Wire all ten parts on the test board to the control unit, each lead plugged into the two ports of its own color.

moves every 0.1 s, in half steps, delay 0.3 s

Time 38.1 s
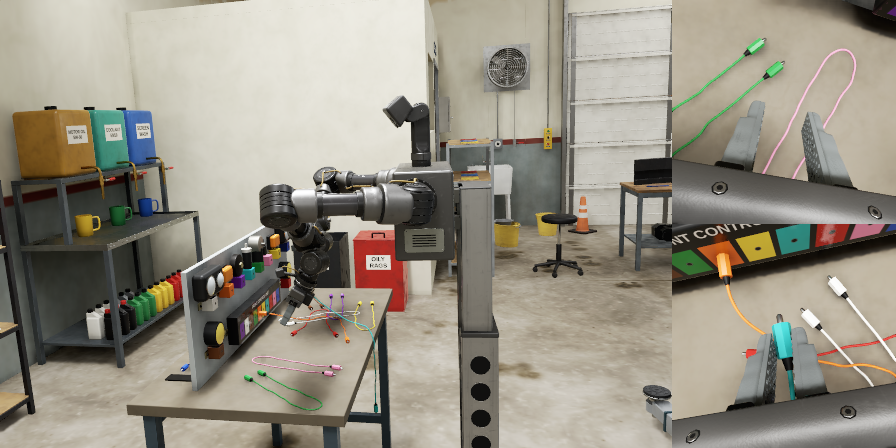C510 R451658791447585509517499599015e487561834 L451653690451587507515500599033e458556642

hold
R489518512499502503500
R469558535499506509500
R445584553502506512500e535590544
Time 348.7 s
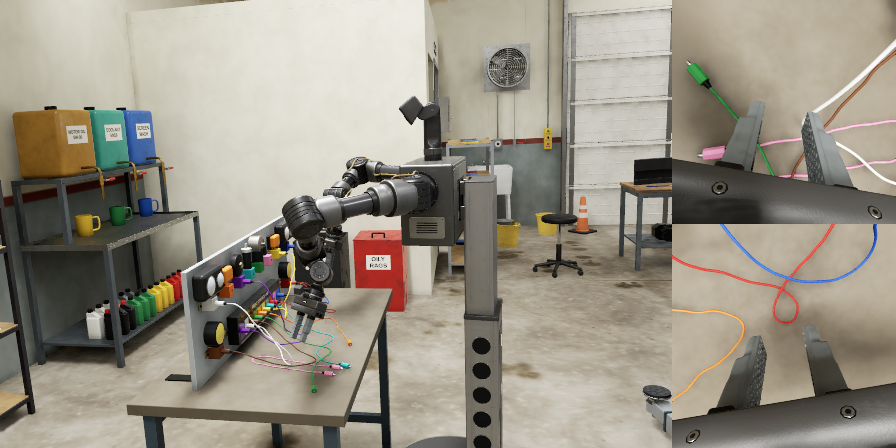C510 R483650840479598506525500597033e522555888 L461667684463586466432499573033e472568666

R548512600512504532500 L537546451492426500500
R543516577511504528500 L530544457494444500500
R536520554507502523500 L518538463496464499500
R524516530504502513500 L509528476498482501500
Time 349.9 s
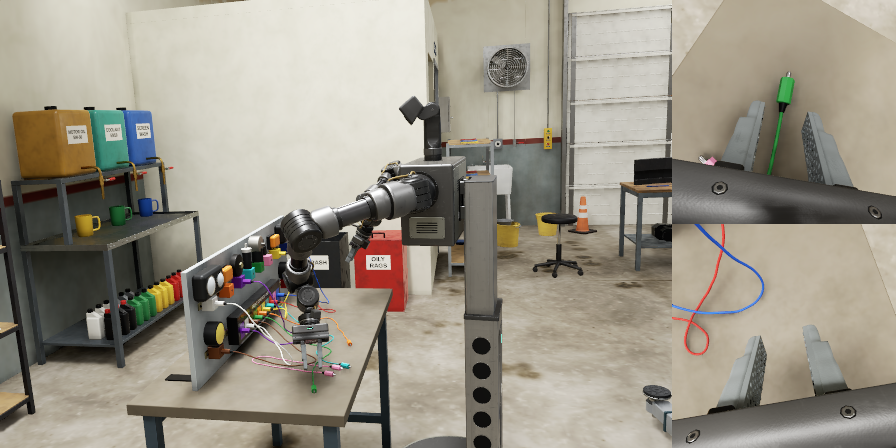C510 R504653878453587516532500595033e561564919 L473683666505580440400500491033e470579673

L503550463
L501548464
L504538472
L502524480e514520483
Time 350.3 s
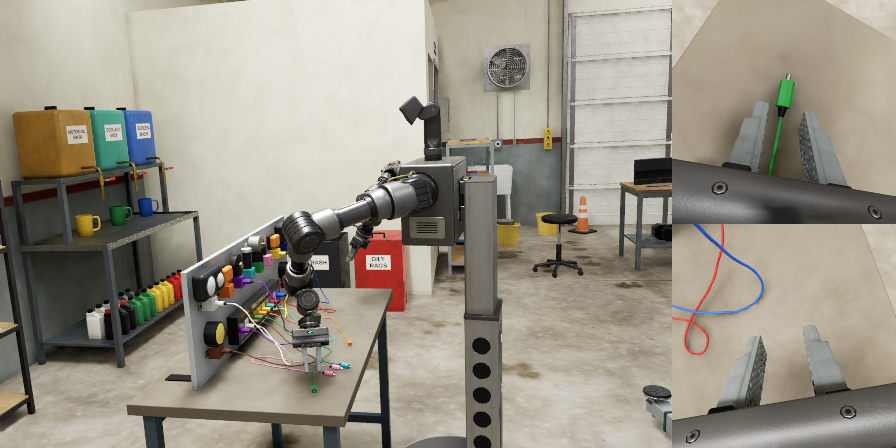C510 R504653878453587516532500595033e561564919 L473687663506580440400500491027e471581672

L501512491e510512486
L501504496500500500481
hold
hold
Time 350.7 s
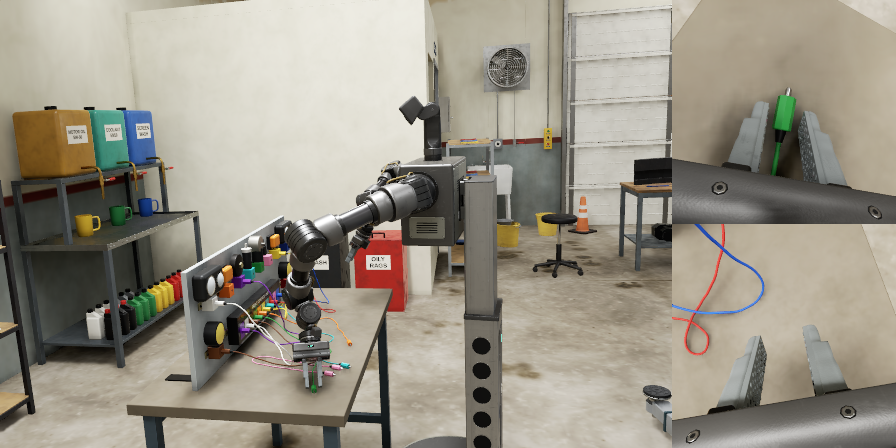C510 R504653878453587516532500595033e561564919 L473694657506580440400500491027e473586670

hold
hold
hold
L500494500500502500500
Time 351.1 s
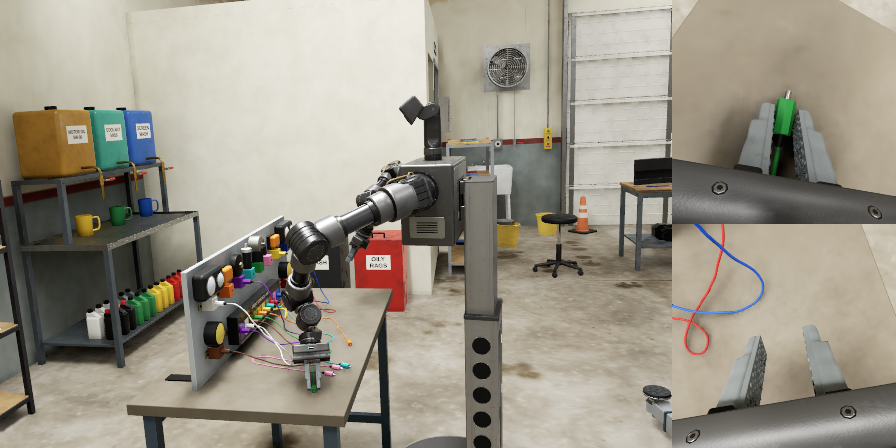C510 R504653878453587516532500595033e561564919 L473695657506580440400500491018e474587669

L499466504502504499500
L498434515504506499500
L492414549509514495500
L489410583511524494500
L484422614514534491500e466436551
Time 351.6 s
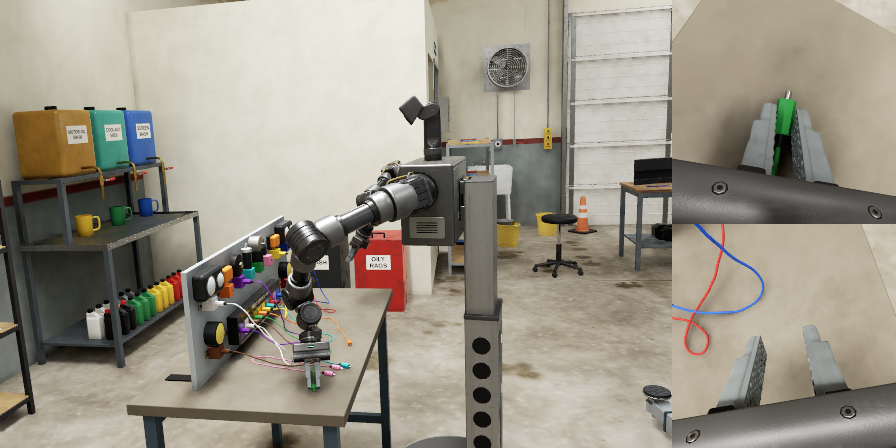C510 R504653878453587516532500595033e561564919 L473693657505580440400500492015e474586668

L483438631516540491500e460440578
L480448643516546491500e459440589
L481452645517550493500e467446594
L481454645517554495500e473448593
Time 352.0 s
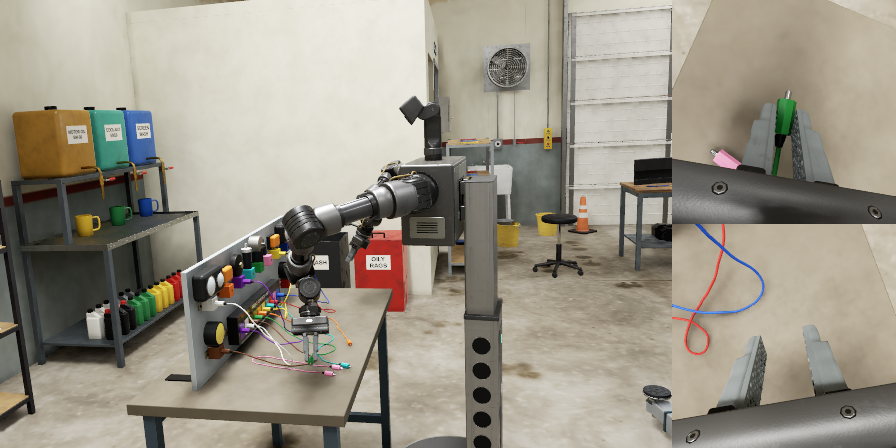C510 R504653878453587516532500595033e561564919 L471676671499584446400503507015e471574669

L482456644516558497500e480454590
L481456645515560500500
L479454645513562502500
L479452645510564505500e497456589
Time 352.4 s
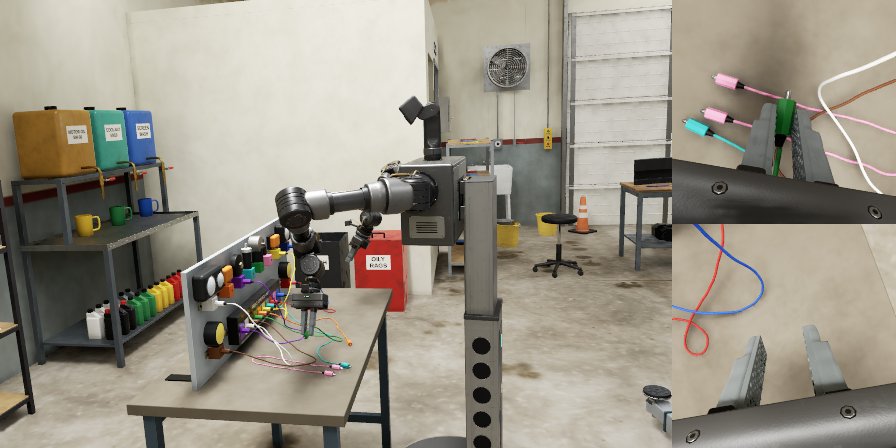C510 R504653878453587516532500595033e561564919 L467666699487590458409506541015e464562687

L481452645508564506500e504440606
L480452643505562509500e510442606
L479450645504560511500
L481452645500558515500
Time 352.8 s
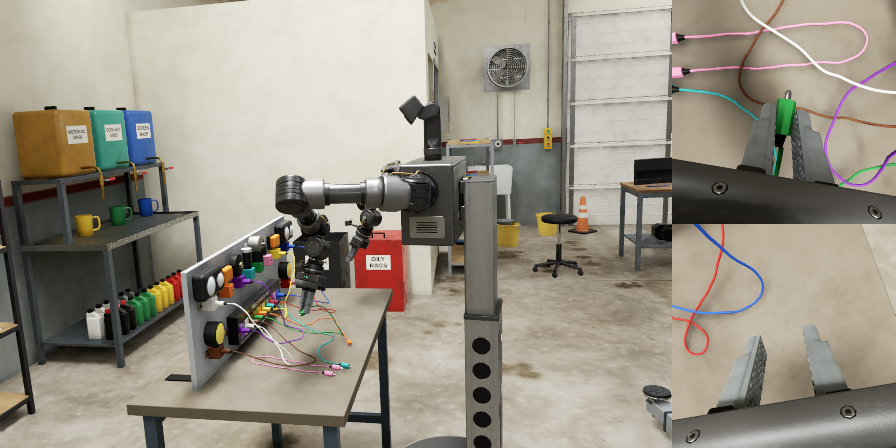C510 R504653878453587516532500595033e561564919 L463657728472593475434500575015e462554705

L479450645499556517500
L476450644497552518500
L470452637497548518500e528474575
L448456628497544518500
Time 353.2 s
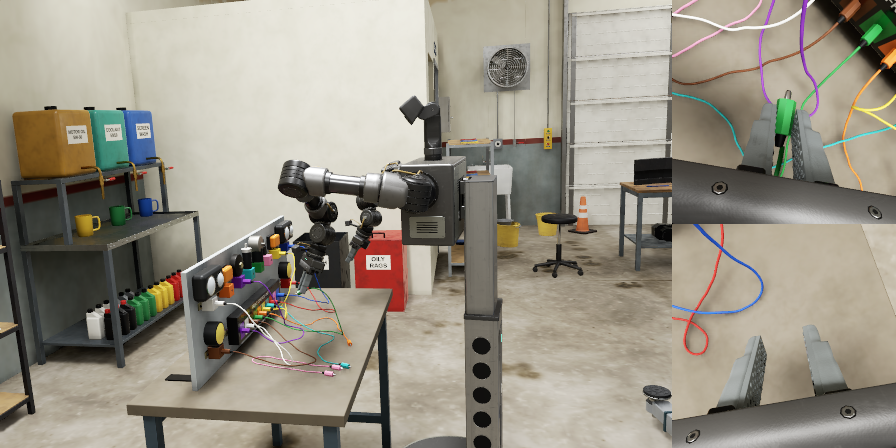C510 R504653878453587516532500595033e561564919 L459648757458590491470496595015e464545725

L425466609497538516500
L403478577498528513500
L392490544497520511500
L409498516500510506500
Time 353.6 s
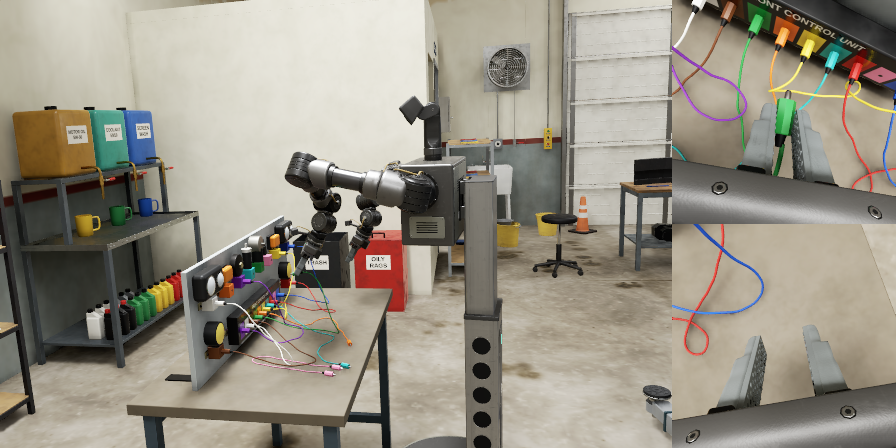C510 R504653878453587516532500595033e561564919 L455639782448585504501496600015e470540740

L435500508
L467500502
L487500500
hold
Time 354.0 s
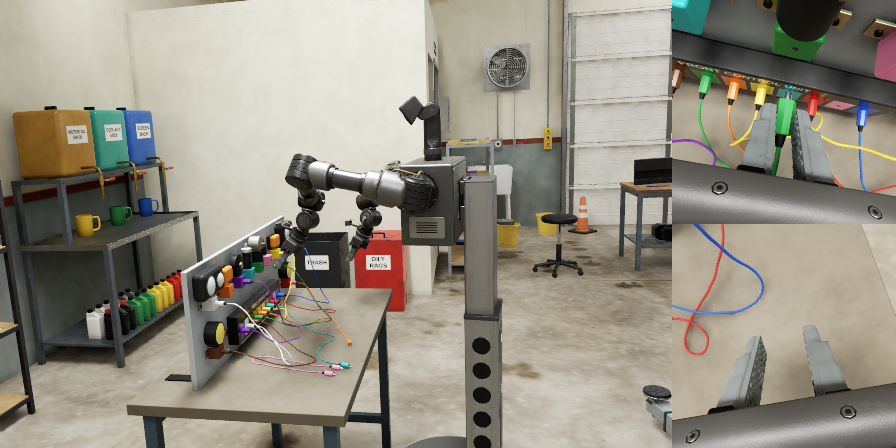C510 R504653878453587516532500595033e561564919 L434635796442581511520500598015e469542740

hold
hold
hold
hold
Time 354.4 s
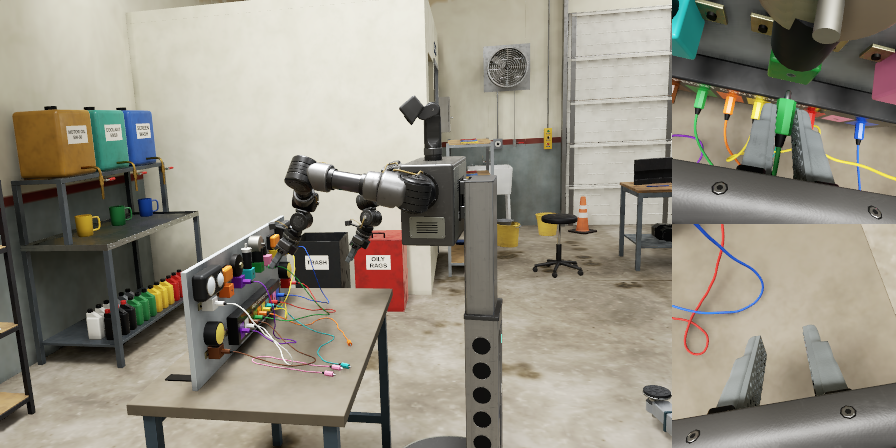C510 R504653878453587516532500595033e561564919 L430635797442581512520500598015e469543739

L501502497
hold
hold
hold
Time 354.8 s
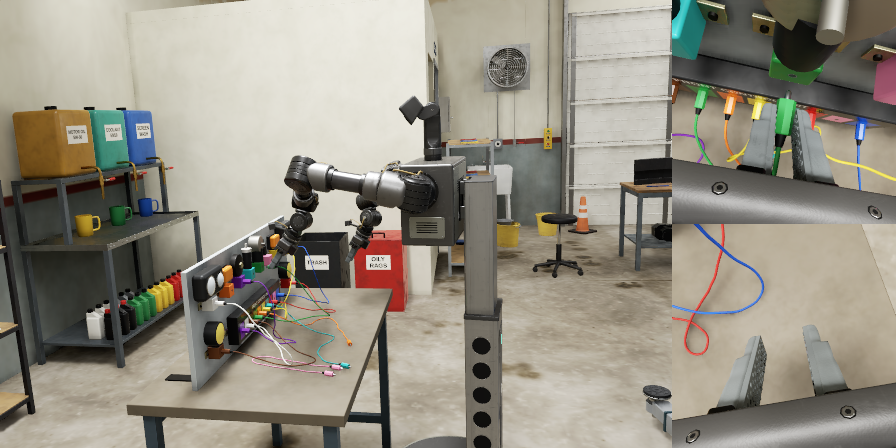C510 R504653878453587516532500595033e561564919 L430636797442581512520500598015e469543739

L490500503
L483498507
L481498506
L482500504
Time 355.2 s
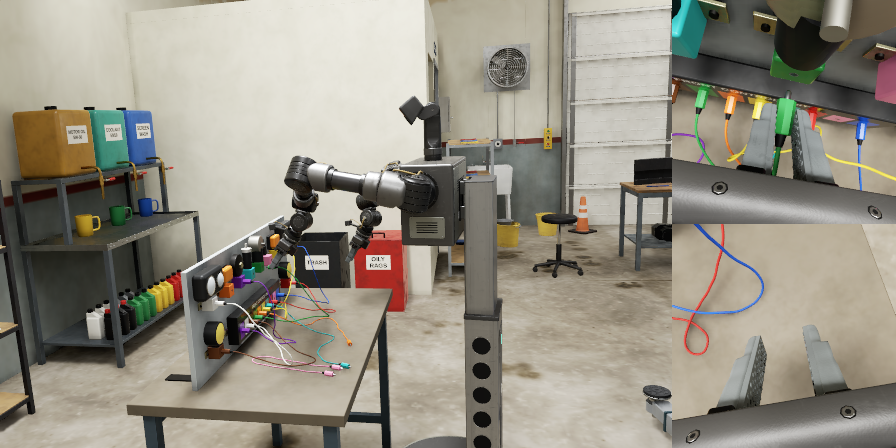C510 R504653878453587516532500595033e561564919 L430636797442581512520500598015e468543739

L482500504
L480500504
L470500505501500504500
L464502507
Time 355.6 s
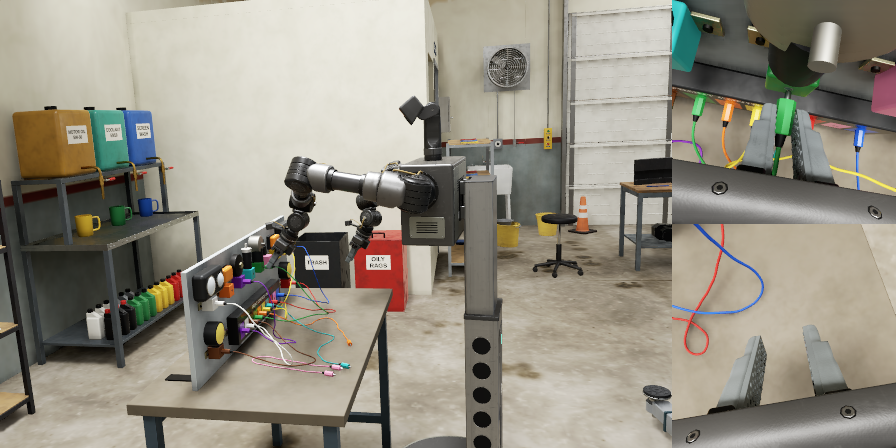C510 R504653878453587516532500595033e561564919 L427636798442581512520500598015e468544739

L464502507500500506500
L468500506
L468500506502500508500
L470500505
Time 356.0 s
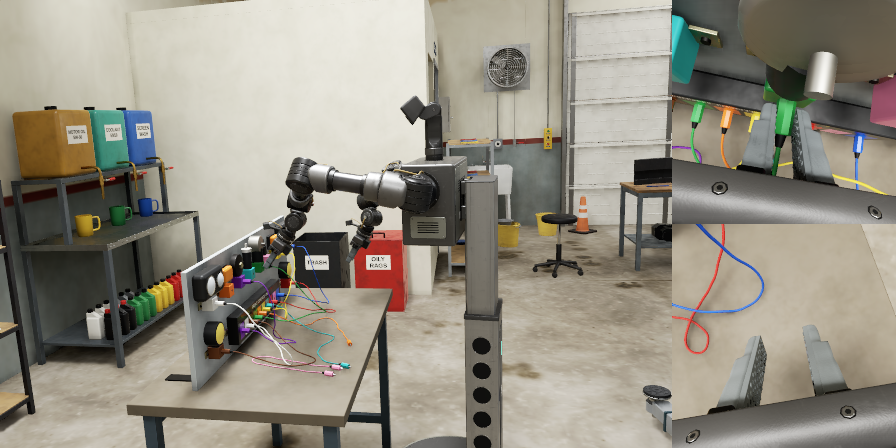C510 R505653878453587516532500595033e561564919 L424635798443581512520500598015e468545739

L486502502501500504500
L500502500503500501500
L502502499
L503502501500500500500
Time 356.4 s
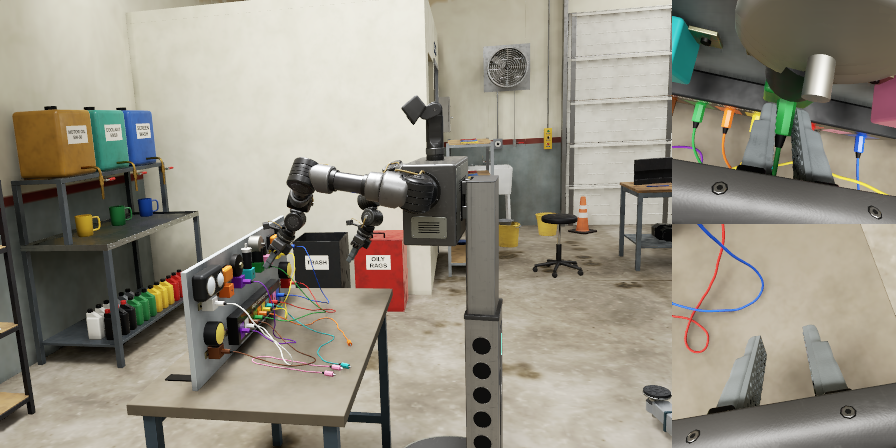C510 R505652878452586516532500595033e561564919 L424635798443581511520500598015e469545740

hold
hold
hold
L502502499500502500512
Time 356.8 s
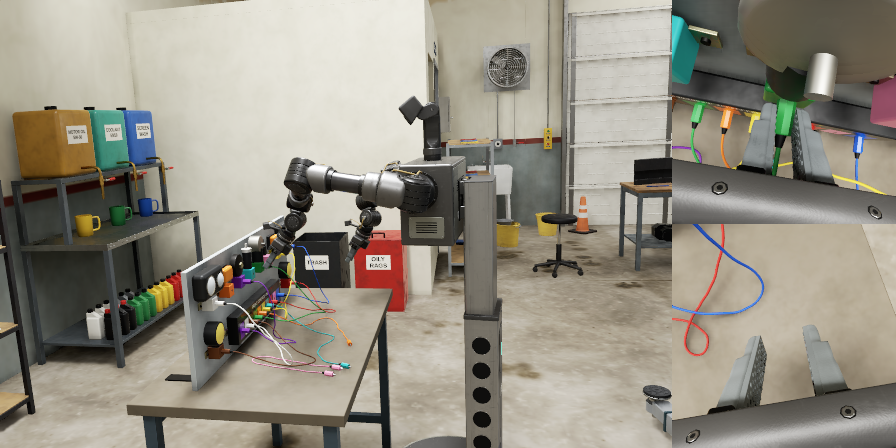C510 R504653878453587516532500595033e561564919 L424635798442581512520500598015e468545739

hold
hold
hold
L512486498
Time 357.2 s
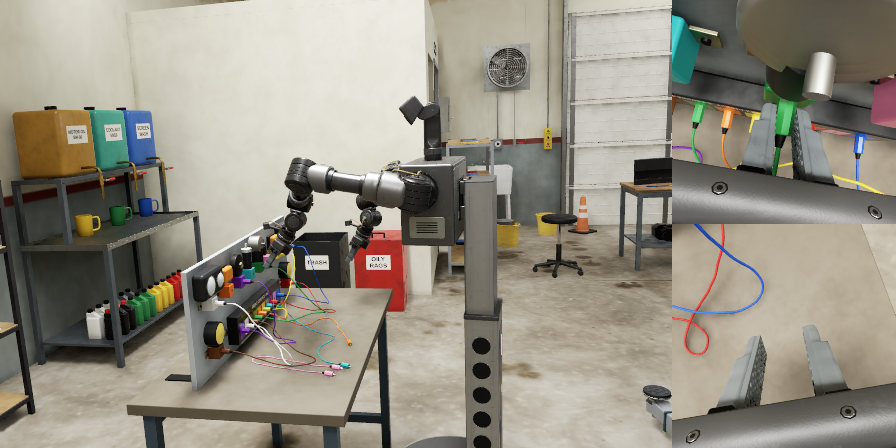C510 R504653878453587516532500595033e561564919 L425635798442581511520500598015e468545739

L532462494
L563444488501498497500
L598444479501498496500e513440494
L626464467503488484506e513448494
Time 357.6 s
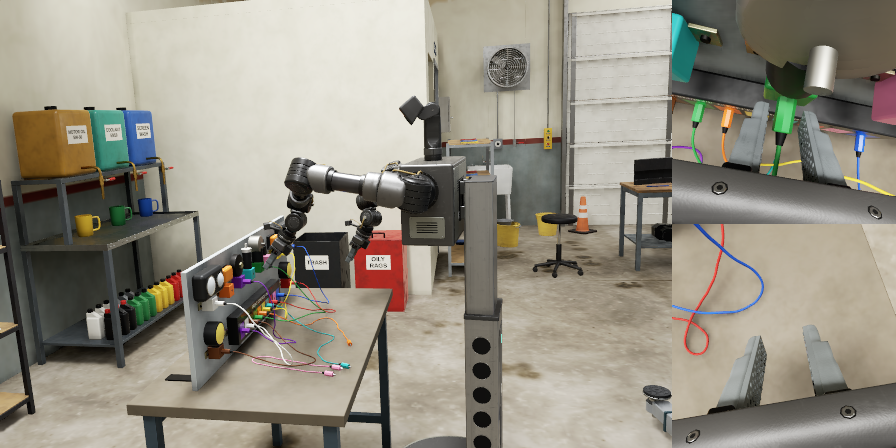C510 R504653878453587516532500595033e561564919 L425635798442581512520500598027e468544739

L637490450509470468500e505466482
L630514428513452454500e492490461
L617526405514438452500e488486443
L601532387513428454500e486492429
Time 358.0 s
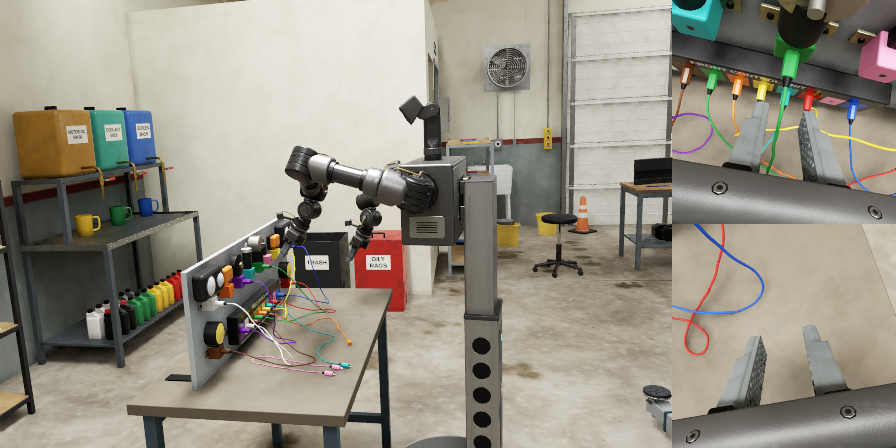C510 R504653878453587516532500595033e561564919 L443625794445583511518498598027e470534737

L591534377512420458500e481506414
L584534375509414463500e478524404
L580534376507410468500e482526403
L574538376504406472500e488530403
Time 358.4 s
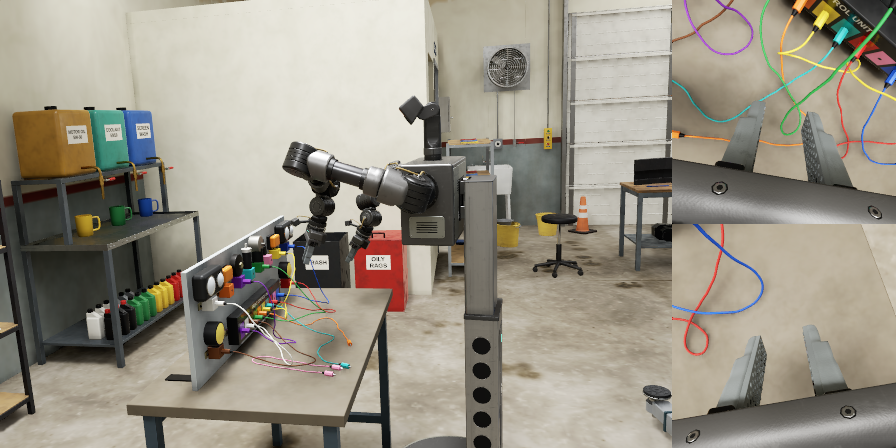C510 R504653878453587516532500595033e561564919 L466629777469595504477489597033e469531727

L566538376501404477500
L549546377496404480500
L530556377491404484500e501564389
L504566381487406485500
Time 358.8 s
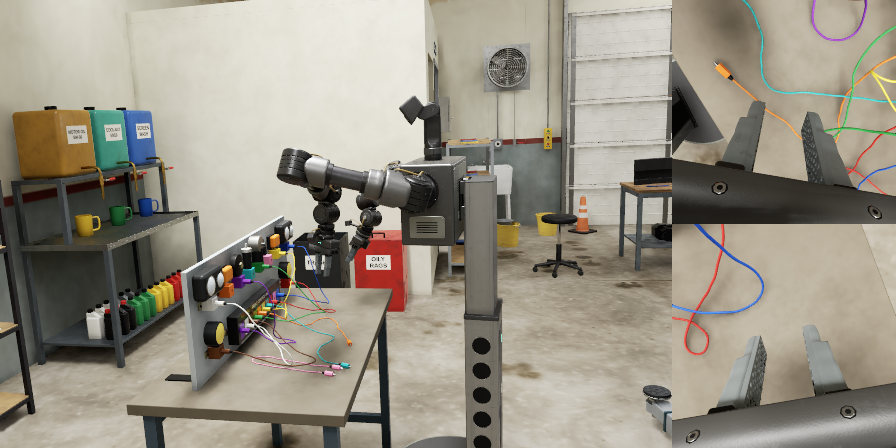C510 R504653878453587516532500595033e561564919 L481636753490599498425494566033e465536708

L481574386483406485500
L465578389476408484500
L456580394469412482500
L454582393465418482500e509552474
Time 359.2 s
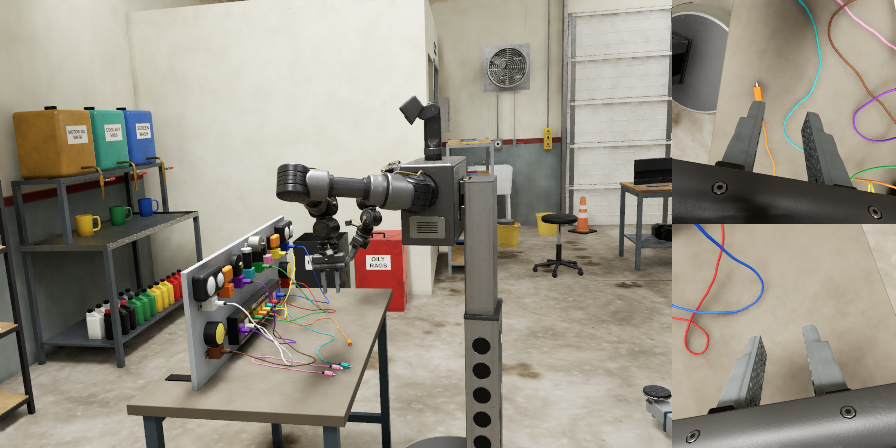C510 R504653878453587516532500595033e561564919 L488646729505600492400506506033e465547686

L452584394460424479500
L460582399458438480500
L473580408460450479500
L490572430467466483500
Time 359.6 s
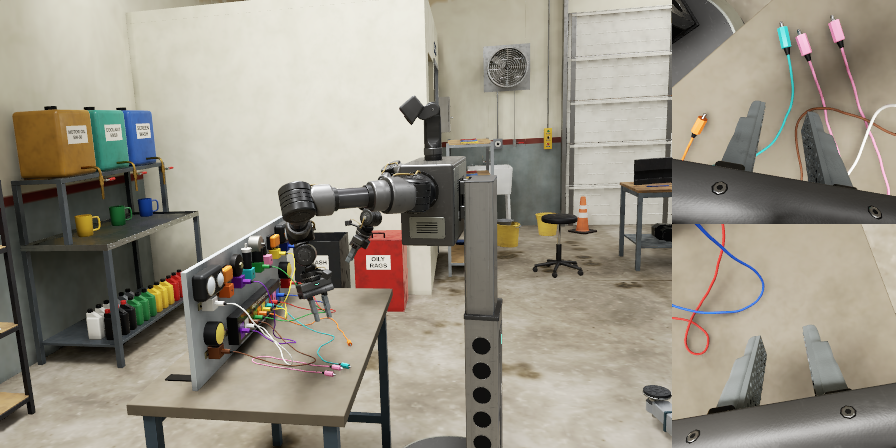C510 R504653878453587516532500595033e561564919 L481660710522596483413512452033e468559673

L508558453477478488500
L516538476486490494500
hold
hold
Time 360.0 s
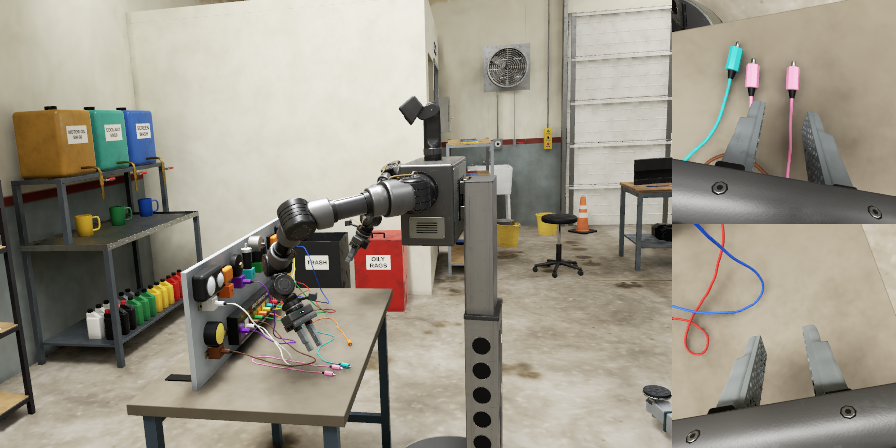C510 R504653878453587516532500595033e561564919 L474678689547583471444504418033e467573680

hold
hold
hold
hold
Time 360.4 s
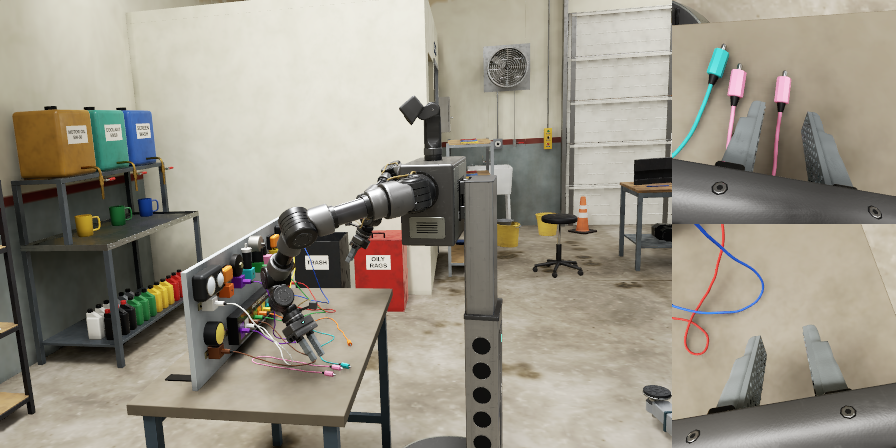C510 R504653878453587516532500595033e561564919 L476683686551580468448500415033e467578682

L500500500
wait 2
L512520492499494498494
L524538484499490498500
L533550479500488500500
L532548482502492499500e519540475
